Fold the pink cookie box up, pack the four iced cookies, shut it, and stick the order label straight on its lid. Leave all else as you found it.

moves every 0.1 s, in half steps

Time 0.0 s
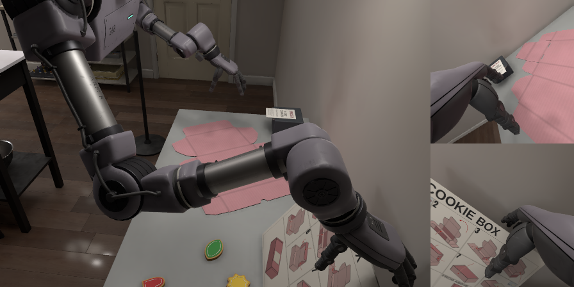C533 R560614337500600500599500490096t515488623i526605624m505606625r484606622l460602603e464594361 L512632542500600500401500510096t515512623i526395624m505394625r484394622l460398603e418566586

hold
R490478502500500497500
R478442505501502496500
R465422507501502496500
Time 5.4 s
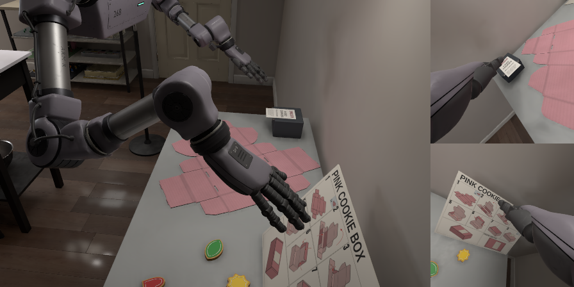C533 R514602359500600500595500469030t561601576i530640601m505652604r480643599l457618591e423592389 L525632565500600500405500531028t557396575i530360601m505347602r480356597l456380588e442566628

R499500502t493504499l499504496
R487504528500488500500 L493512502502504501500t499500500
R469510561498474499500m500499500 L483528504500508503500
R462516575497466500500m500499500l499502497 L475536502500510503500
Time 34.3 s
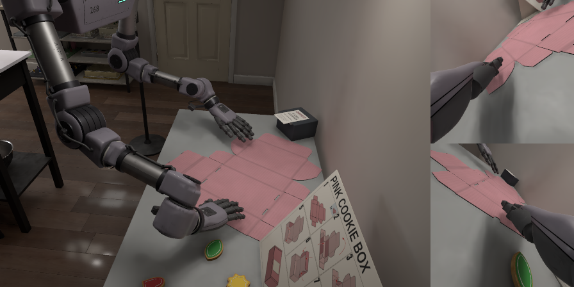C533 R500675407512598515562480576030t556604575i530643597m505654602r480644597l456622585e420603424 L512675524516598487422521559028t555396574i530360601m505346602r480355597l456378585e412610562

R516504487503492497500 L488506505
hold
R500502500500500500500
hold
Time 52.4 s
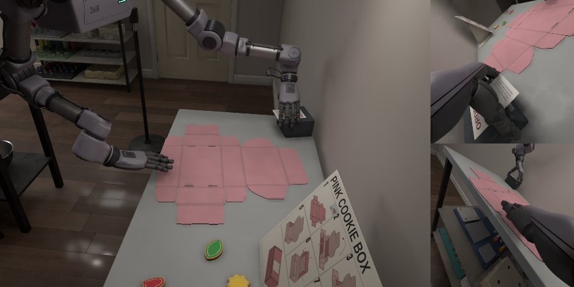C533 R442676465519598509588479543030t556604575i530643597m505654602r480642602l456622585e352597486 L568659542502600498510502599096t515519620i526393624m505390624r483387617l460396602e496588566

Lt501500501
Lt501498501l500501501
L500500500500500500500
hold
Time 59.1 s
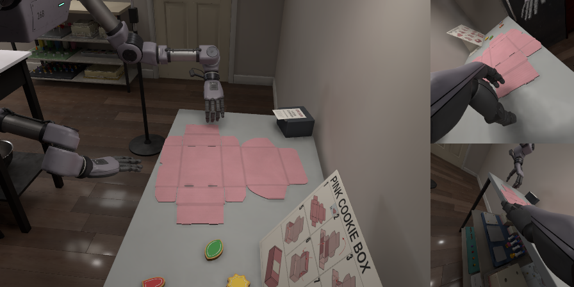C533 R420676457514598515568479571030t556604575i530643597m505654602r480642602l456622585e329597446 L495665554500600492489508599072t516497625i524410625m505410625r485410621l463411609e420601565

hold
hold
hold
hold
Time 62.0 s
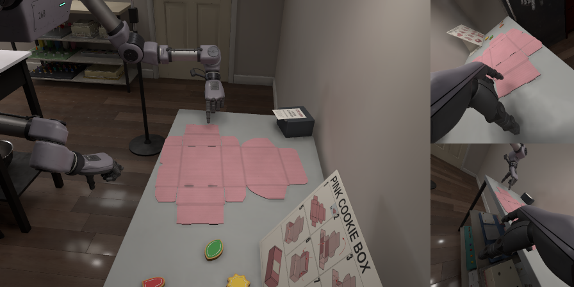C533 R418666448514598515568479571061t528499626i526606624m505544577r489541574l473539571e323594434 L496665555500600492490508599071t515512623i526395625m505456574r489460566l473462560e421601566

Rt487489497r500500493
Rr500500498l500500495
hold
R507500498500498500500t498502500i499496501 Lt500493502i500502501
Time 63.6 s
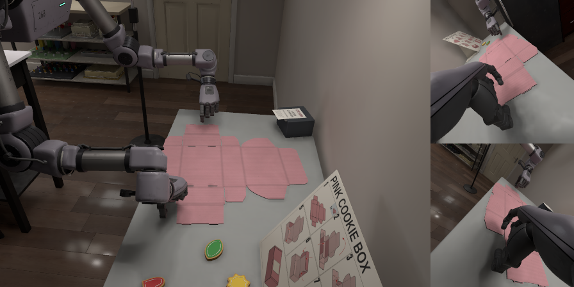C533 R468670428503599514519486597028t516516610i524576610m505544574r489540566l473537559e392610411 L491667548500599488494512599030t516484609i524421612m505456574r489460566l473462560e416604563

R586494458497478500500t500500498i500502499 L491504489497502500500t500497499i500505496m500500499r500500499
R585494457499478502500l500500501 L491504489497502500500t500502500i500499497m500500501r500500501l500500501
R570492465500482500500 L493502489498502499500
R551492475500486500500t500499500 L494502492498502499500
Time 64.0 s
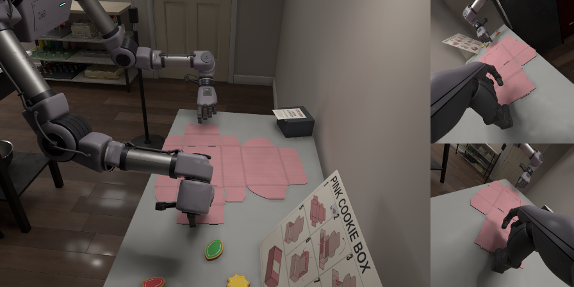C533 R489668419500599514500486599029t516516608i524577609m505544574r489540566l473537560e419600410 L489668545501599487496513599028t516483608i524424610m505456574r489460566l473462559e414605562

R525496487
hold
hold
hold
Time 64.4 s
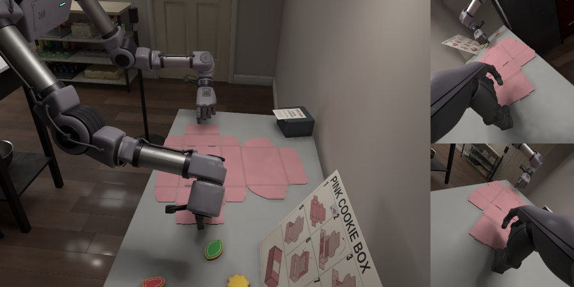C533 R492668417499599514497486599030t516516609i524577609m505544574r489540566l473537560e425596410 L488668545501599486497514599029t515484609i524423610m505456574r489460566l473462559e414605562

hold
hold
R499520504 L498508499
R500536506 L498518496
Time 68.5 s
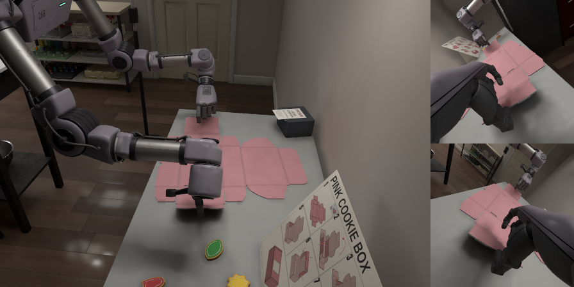C533 R491662425500599513497487599031t515514609i524577609m505544574r489540566l473537560e420600414 L488662537500599487497513599032t516487609i524423610m505456574r489460566l473462559e412607557

R499482538 L500480460t500495498
R498488543t499504499 L500488457
R496494544 L498494456497500500500t499496499
R496500544 L497500458
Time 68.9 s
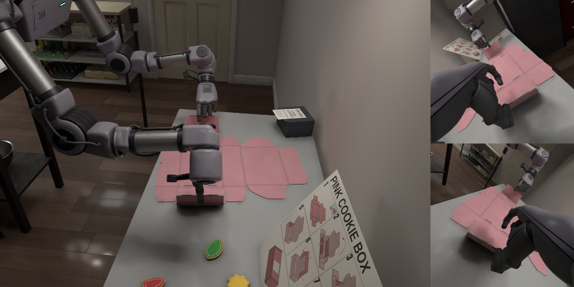C533 R491657432500599513497487599029t517517608i524577609m505544574r489540566l473537560e418602418 L489657530501599487497513599027t517482607i524423610m505456574r489460566l473462559e412607552

R496504544t498502500 L497504458
R496506541 L497506461t498501501
R496508526t498499501 L497508476
Rt498498501 Lt498504502
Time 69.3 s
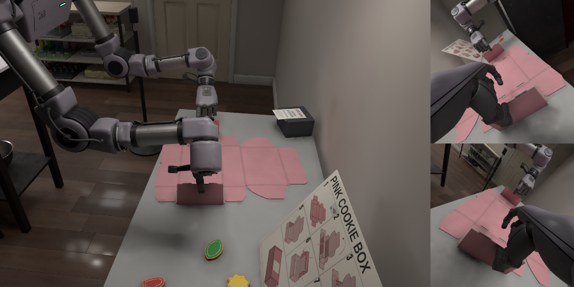C533 R491657439499599514497486599027t515518608i524577609m505544574r489540566l473537560e418604423 L489656522500599486497514599025t516480607i524423610m505456574r489460566l473462559e412608546

Rt499498501 L498506499t498505502
Lt498506502
Rt500499500 Lt498506502
Rt501500500 Lt498506502
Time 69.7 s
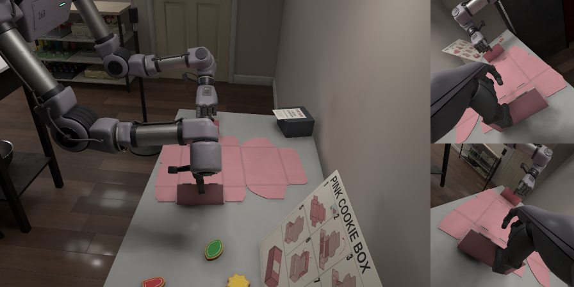C533 R491657439500599514497486599030t514516608i524577609m505544574r489540566l473537560e418603423 L489656522500599486497514599027t516482608i524423610m505456574r489460566l473462559e412608546

Rt501500500 Lt498506502
hold
Rt501500500 Lt497506501
hold
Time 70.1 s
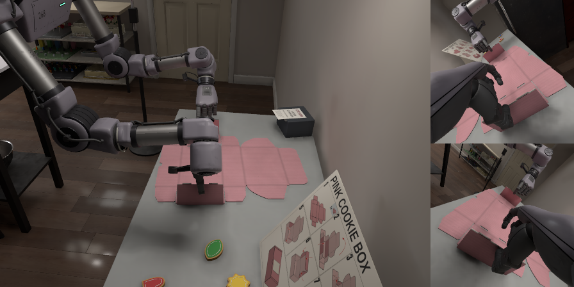C533 R491657439500599514497486599030t515516608i524577609m505544574r489540566l473537560e418603423 L489656522500599487497513599029t516483608i524423610m505456574r489460566l473462559e412608546

hold
Lt497505501
R499496502 L497508500
R499480502 L497492500
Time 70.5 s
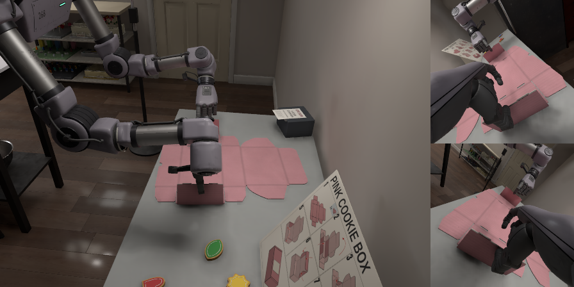C533 R491657440500599514497486599030t515515608i524577609m505544574r489540566l473537560e418603423 L489656522500599487497513599031t516485609i524423610m505456574r489460566l473462559e412608546

R499462502 L499472502
R500446500t501501500 L502450501t500499500
R505438504t500498503i500502503 L507438501500498500500t502496499
R523446528507500501500t500495506i500505507 L527446502506488505500
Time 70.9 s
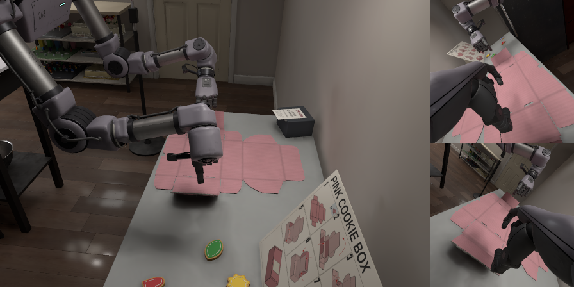C533 R491646440500599514497486599030t516515609i524578610m505544574r489540566l473537560e417604422 L489646522500599486497514599032t514487609i524423610m505456574r489460566l473462559e412608547

R544452553513502500500t499491511i500507510 L551456505509478511500
R553454564514502499500t499490513i500507512 L564460508511474512500
R550454564514500499500t500490509i501508509 L561460505512472510500
R545456562514498499500t500490504i500508505 L556460503511472509500
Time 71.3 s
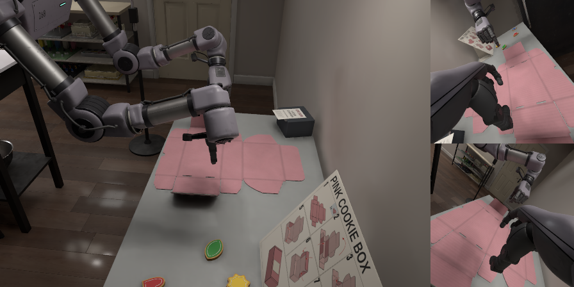C533 R501636453500597524497476597048t515503623i524588624m505544574r489540566l473537560e426599429 L501637524494600494477505597030t515484609i524423610m505456574r489460566l473462559e423603544

R543452563514498499500t501489501i501510502 L556456503509472508500
R542446568514498499500t500490500i501511500 L556452506509472508500
R538446567513498500500t500492499i501510499 L551452505509472508500
R533446565513498500500t500495499 L550450500509470508500
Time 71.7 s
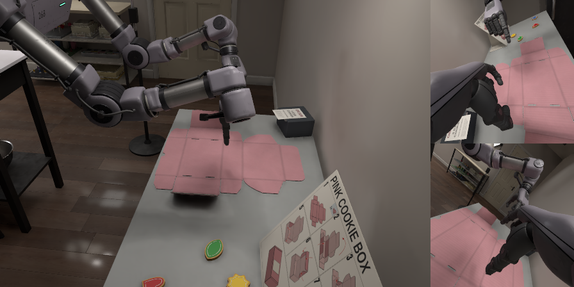C533 R510624468499594533496467594067t515491624i526602625m505544574r489540566l473537560e435592436 L512627525488599499457496590030t515484609i524423610m505456574r489460566l473462559e433597541

R532444564513496500500t500497499 L550448500509472505500
R528442563510496501500 L547446501507472504500
R525440566510496501500 L546444502507470504500
R522440569510496501500 L544440501507470504500
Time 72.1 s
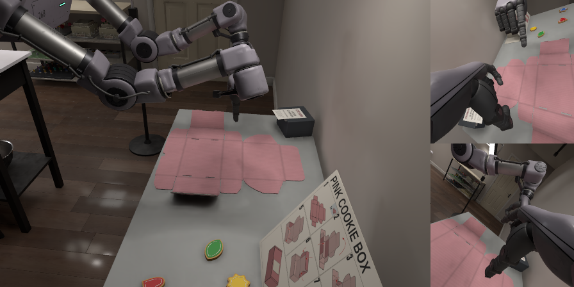C533 R516611483497591541493459591071t515488623i526605625m505544574r489540566l473537560e443584443 L523615526484599501438489578030t515484609i524423610m505456574r489460566l473462559e442589537

R519438567510494501500 L543440500506472505500
R515436566510494501500 L541436501505470504500
R512436566509494502500 L540434500504470501500
R507438566507492501500 L537434500506470500500
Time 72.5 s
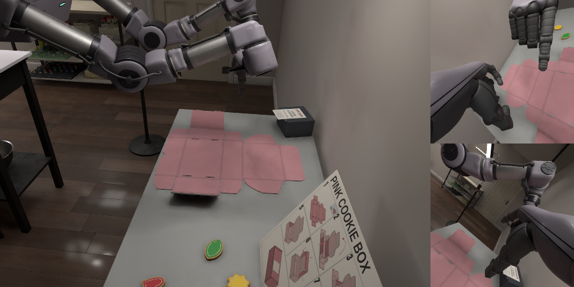C533 R519598498494588547490453588071t515488623i526605625m505544574r489540566l473537560e448574450 L532601526480598501423484562030t515484609i524423610m505456574r489460566l473462559e450580534

R505442559507494501500 L534440500506472500500
R503464537504496501500 L518464500503484500500
L504488498
hold
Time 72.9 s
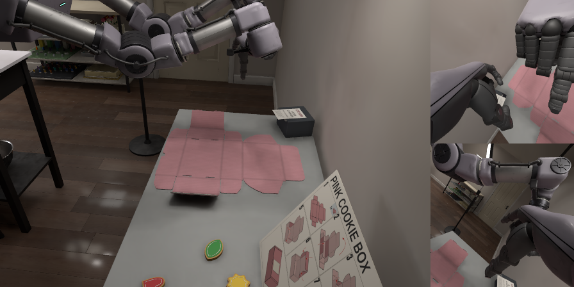C533 R520589506492587549487450586071t515488623i526605625m505544574r489540566l473537560e451568454 L536593526480598500416483551030t515484609i524423610m505456574r489460566l473462559e454574532

L500500500500500500500
hold
hold
L500502500 B504500495
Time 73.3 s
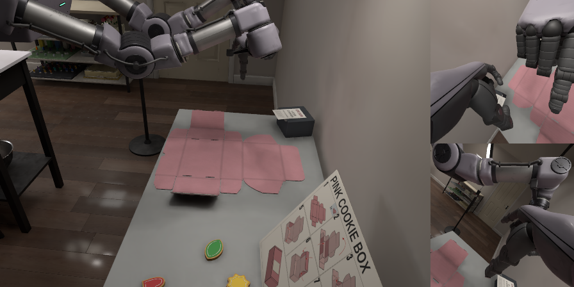C533 R520590506492587549487450586071t515488623i526605625m505544574r489540566l473537560e451568453 L536592526480598500415483551030t515484609i524423610m505456574r489460566l473462559e454574532

B516499483
B531497468
B538496461
B535497464
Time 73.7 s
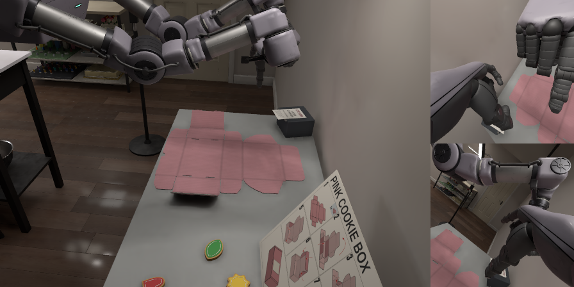C533 R534589489497587550495450587071t515488623i526605625m505544574r489540566l473537560e459568445 L553592507481598502421483559030t515484609i524423610m505456574r489460566l473462559e468574524

B521498478
hold
hold
hold
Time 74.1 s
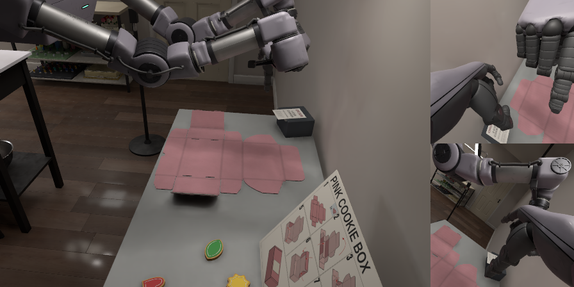C533 R537590485498587550497450587071t515488623i526605625m505544574r489540566l473537560e463568441 L556593503480598503422482560030t515484609i524423610m505456574r489460566l473462559e475574519

hold
hold
hold
hold
R500504500 L500504500
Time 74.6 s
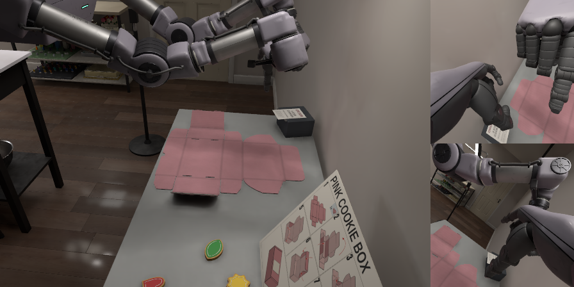C533 R537590485498587550497450587071t515488623i526605625m505544574r489540566l473537560e462568441 L556593503481598503422483560030t515484609i524423610m505456574r489460566l473462559e475574519

R500512500e500512500 L500512500e500512500
R500522500e500524500 L500522500e500522500
R500530500e500532500 L500528500e500530500
R500534500e500536500 L500534500e500536500
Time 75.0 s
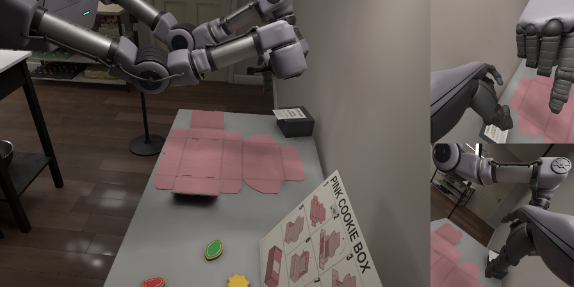C533 R537594485498587550497450587071t515488623i526605625m505544574r489540566l473537560e462573441 L556597503480598503422483560030t515484609i524423610m505456574r489460566l473462559e475578519

R500542500e500540500 L500544500e500542500
R500550500e500542500 L500550500e497546500
R500552500e498544499 L500552500e497546500
R500546500e500542500 L500546500e499544502
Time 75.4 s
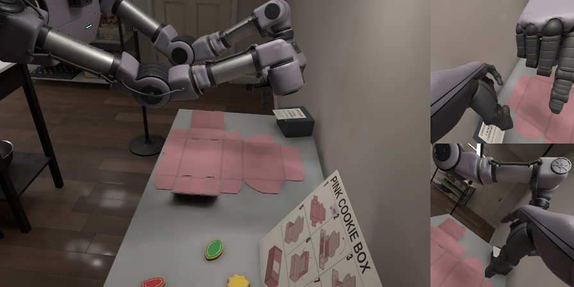C533 R537605485498587550497450587071t515488623i526605625m505544574r489540566l473537560e462582441 L556608503480598503422483560030t515484609i524423610m505456574r489460566l473462559e475588519

R500542500e500542500 L500542500e500542500
R500542500e500544500 L500542500e500544500
R500542500e500542500 L500542500e500542500
R500544500e500542500 L500542500e500542500
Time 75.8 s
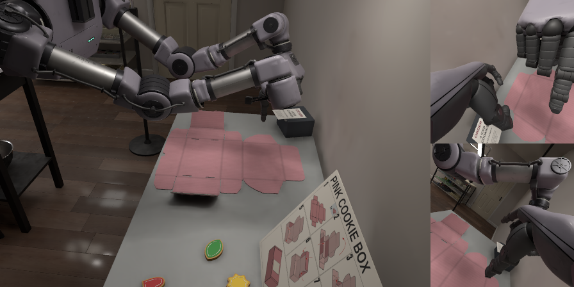C533 R537614485498587550497450587071t515488623i526605625m505544574r489540566l473537560e462591441 L556617503480598503422483560030t515484609i524423610m505456574r489460566l473462559e475597520

R500540500e500542500 L500540500e500542500
R500540500e500542500 L500540500e500542500
R500544500e500544500 L500544500e500544500
R500540500e500542500 L500542500e500542500
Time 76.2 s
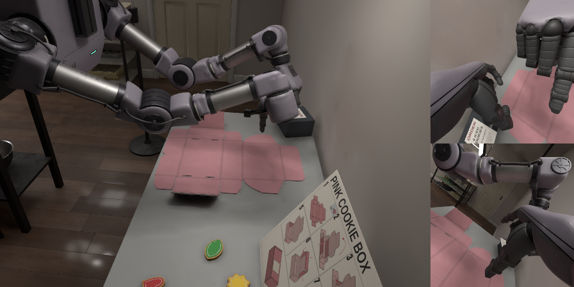C533 R537625485498587550497450587071t515488623i526605625m505544574r489540566l473537560e462601441 L556628503480598503422483560030t515484609i524423610m505456574r489460566l473462559e475607520

R500542500e500542500 L500542500e500542500
R500540500e500542500 L500538500e500540500
R500542500e500542500 L500542500e500542500
R500542500e500542500 L500542500e500542500
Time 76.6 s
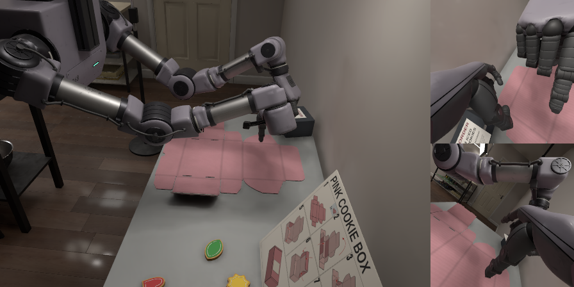C533 R537634485498587550497450587071t515488623i526605625m505544574r489540566l473537560e462610441 L556637503480598503422483560030t515484609i524423610m505456574r489460566l473462559e475616519

R500544500e500544500 L500544500e500544500
R500542500e500544500 L500542500e500542500
R500542500e500542500 L500542500e500542500
R500540500e500542500 L500540500e500542500
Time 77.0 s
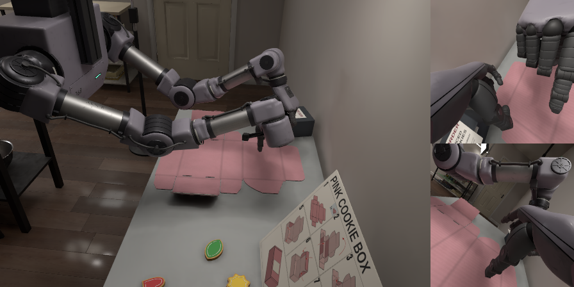C533 R537643485498587550497450587071t515488623i526605625m505544574r489540566l473537560e462619441 L556646503480598503422483560030t515484609i524423610m505456574r489460566l473462559e475625519

R500544500e500544500 L500544500e500544500
R500544500e500544500 L500544500e500544500
R500544500e500544500 L500544500e500544500
R500542500e500542500 L500542500e500542500
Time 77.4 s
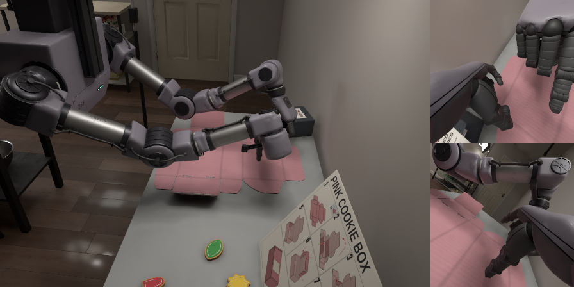C533 R537653485498587550497450587071t515488623i526605625m505544574r489540566l473537560e462629441 L556656503480598503422483560030t515484609i524423610m505456574r489460566l473462559e475635519

R500540500e500542500 L500538500e500540500
R500534500e500542500 L500534500e501540498
R500524500e502536501 L500526500e503532500
R500516500e500522500 L500516500e501520498
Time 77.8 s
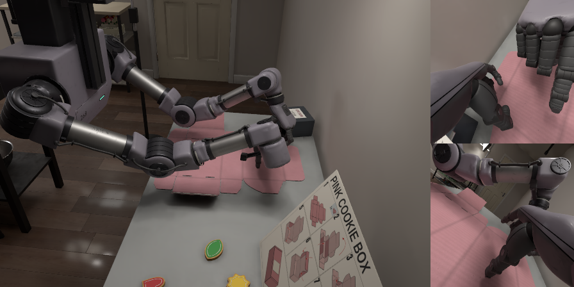C533 R537659485498587550497450587071t515488623i526605625m505544574r489540566l473537560e462638441 L556662503480598503422483560030t515484609i524423610m505456574r489460566l473462559e475643519

hold
L500502500
hold
hold
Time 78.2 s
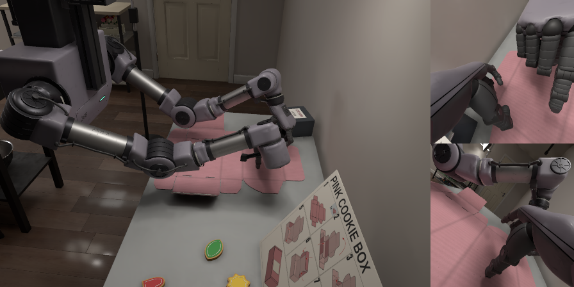C533 R537660485498587550497450587071t515488623i526605625m505544574r489540566l473537560e462639441 L556663503480598503422483560030t515484609i524423610m505456574r489460566l473462559e475644519

hold
hold
Rt511506502i501505498m500500504
Rt543533499i502514493m500505525r500500513l500500503
Rt559563484i503529482m500543550r499518542l500504522
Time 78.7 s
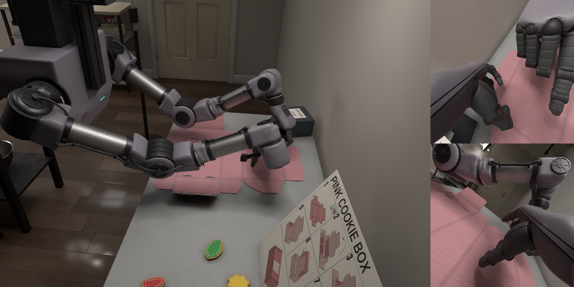C533 R537660485498587550497450587058t544505625i527612622m505545591r489538574l473537562e462639441 L556663503480598503422483560030t515484609i524423610m505456574r489460566l473462559e475644519

Rt545585463i504533475m500596532r495566551l494535543
Rt500586453i503527477m500601500r492596522l486572530
Rt480557466i502514487m500566477r492586487l484575505
Rt484523487i501505494m500514490r496537484l490547486
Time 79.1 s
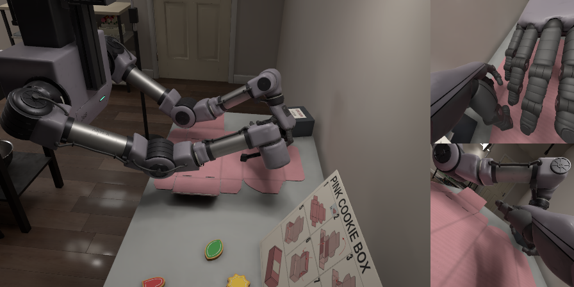C533 R537660485498587550497450587031t563600576i530641600m505650606r481637605l458610597e462639441 L556663503480598503422483560030t515484609i524423610m505456574r489460566l473462559e475644519

Rt494503500i500497503m500497503r499509493
Rt497489509i496468523m500465519r502485510l500502498
Rt489476512i493436530m500419506r506442515l506471513
Rt478463509i492416518m500406472r508409487l514432501
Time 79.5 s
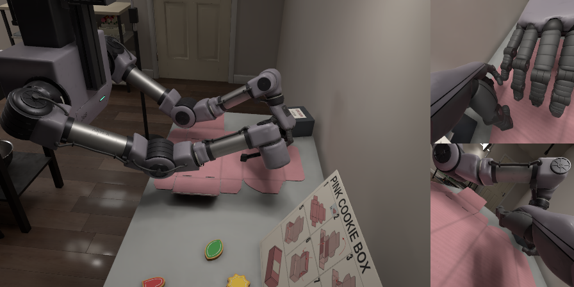C533 R537660485498587550497450587000t554585586i525597627m505586624r485599619l461600601e462639441 L556663503480598503422483560030t515484609i524423610m505456574r489460566l473462559e475644519

Rt466456498i494440504m500435452r506423454l515427472
Rt472466493m500477463r502462450l509454457
Rt483480494l502486472
Rt492493497i500498499m500499494r500499491
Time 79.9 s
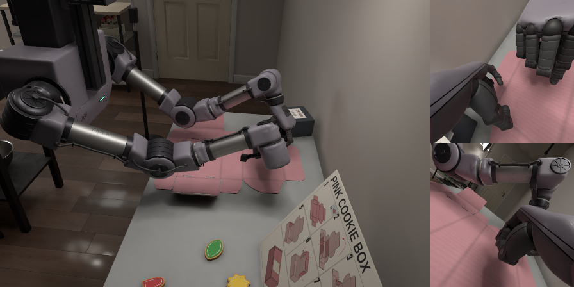C533 R537660485498587550497450587000t523546582i521551626m505543578r489540568l473537564e462639441 L556663503480598503422483560030t515484609i524423610m505456574r489460566l473462559e475644519

Rt498498499i500498499m500500496l500500495 L501502498
R500504500t498499498i500497499r500500499 L515508497501488498500
R502510501i500498499 L534514495504476498500
R502512501 L543518492504470498500
